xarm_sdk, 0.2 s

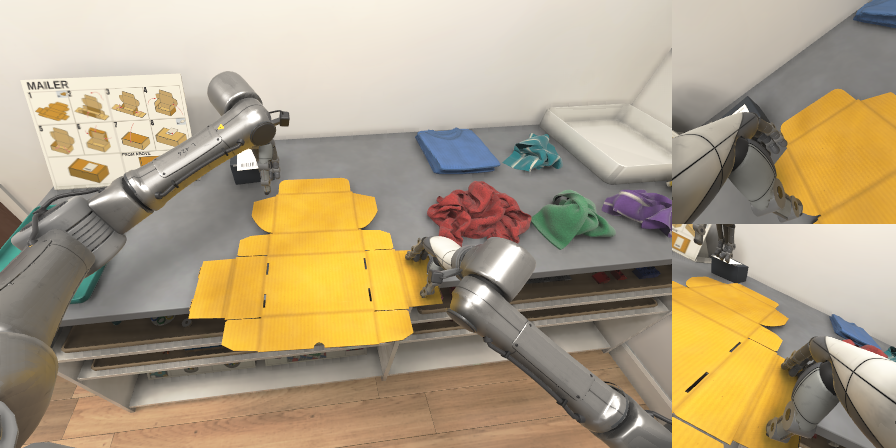R 550 -111 21, 2 21 -98, 98 21 7, 76, tips 12 8 135, 24 103 138, 7 98 135, -11 102 132. L 707 261 120, -27 -13 -96, -94 -20 29, 76, tips 11 -5 134, 25 -98 136, 6 -96 135, -12 -96 131. Base. Head 9 46. Camera 134 13 590, 69 10 -72, 15 -99 0
right.set_servo_cartesian([549.7, -110.8, 20.7, 176.0, -11.8, 103.0])
right.set_gripper_position(625)
right.move_thumb(11.6, 8.3, 134.5)
right.move_index(24.4, 103.0, 137.5)
right.move_middle(6.5, 98.4, 134.8)
right.move_ring(-11.5, 102.1, 131.5)
left.set_servo_cartesian([706.9, 260.6, 119.5, 163.3, -3.7, -76.9])
left.set_gripper_position(620)
left.move_thumb(11.1, -5.2, 134.0)
left.move_index(24.9, -98.4, 135.5)
left.move_middle(6.3, -95.7, 135.4)
left.move_ring(-11.6, -95.6, 130.9)
base.move(0.0, 0.0, 0.0)
head.move(8.5, 45.8)

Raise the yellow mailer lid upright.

right.set_servo_cartesian([546.7, -110.8, 11.4, 168.3, -11.6, 104.6])
right.set_gripper_position(700)
right.move_thumb(10.6, -0.7, 133.5)
right.move_index(24.4, 102.0, 135.5)
right.move_middle(6.5, 102.4, 135.8)
right.move_ring(-11.5, 101.9, 131.6)
left.set_servo_cartesian([756.8, 247.7, 129.6, 161.4, -2.1, -76.8])
left.set_gripper_position(561)
left.move_thumb(12.1, -9.2, 134.0)
left.move_index(24.9, -94.5, 135.5)
left.move_middle(6.3, -92.2, 135.4)
left.move_ring(-11.6, -93.1, 130.9)
